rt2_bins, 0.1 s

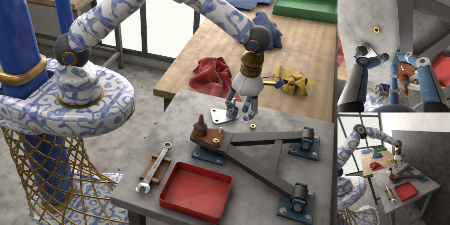R 598 74 114, -2 2 -100, -24 -97 -1, 25, tips 0 -20 146, 18 10 146, -18 10 146. Base. Camera 692 -812 801, -28 73 -62, 93 36 0

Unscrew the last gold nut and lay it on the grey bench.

0 124 119 128 127 129 93 211 128 128 128 128 128 128 128 128 128 128 128 128
